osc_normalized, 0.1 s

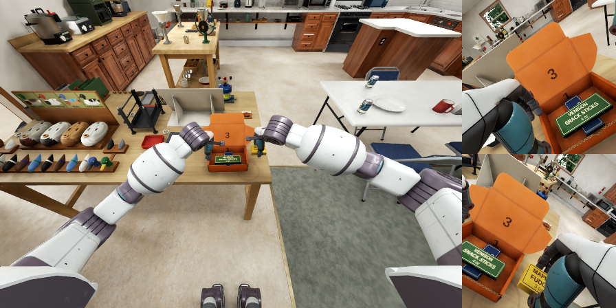R 638 -139 956, 0 0 -100, 100 2 0, 44, tips 21 25 153, 30 89 155, 6 89 154. L 643 113 927, 1 1 -100, -100 -1 -1, 55, tips 21 -21 153, 30 -96 155, 6 -96 155. Base. Head 0 50. Camera 119 0 1534, 64 0 -77, 0 -100 0

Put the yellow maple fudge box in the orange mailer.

[0.015, 0.149, -0.044, 0.000, 0.000, 0.000, 0.51, 0.000, 0.000, 0.000, 0.000, 0.000, 0.000, 0.000, 0.000, 0.000, -0.001, 0.173, -0.002, 0.000, 0.000, 0.000, 0.08, 0.000, 0.000, 0.000, 0.000, 0.000, 0.000, 0.000, 0.000, 0.000, 0.000, 0.000, 0.000, 0.000, 0.000]
